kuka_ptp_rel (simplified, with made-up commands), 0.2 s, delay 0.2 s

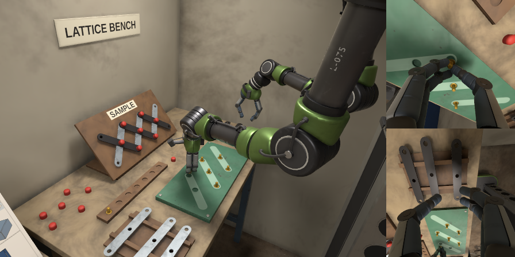R joints 34 -17 111 25 -62 139, 371 -370 119, -1 0 -100, -100 -2 1, 34, tips 0 -26 145, 12 25 146, -12 25 146. L joints -23 -1 82 27 -50 135, 456 18 39, -1 0 -100, 55 -84 -1, 0, tips 0 8 145, 12 -11 147, -12 -3 144. Torso joints 816. Base. Camera 119 702 613, 39 -79 -47, -88 -46 5

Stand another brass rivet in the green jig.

R: GRIP(34.3)
L: PTP_REL {A1 -0.06, A2 0.11, A3 -0.22, A4 0.02, A5 0.12, A6 0.00}
L: GRIP(0.2)
